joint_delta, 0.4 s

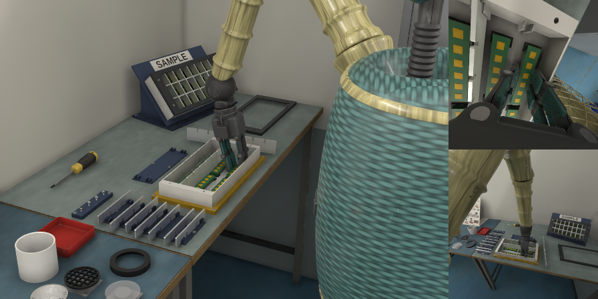R joints 147 27 -27 124 -24 -30 -91, 444 -526 30, -24 5 -97, -95 22 24, 27. Torso joints 592. Base. Camera 185 1008 790, 17 -89 -42, -98 -20 2

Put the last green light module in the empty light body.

R502500500499500498500512
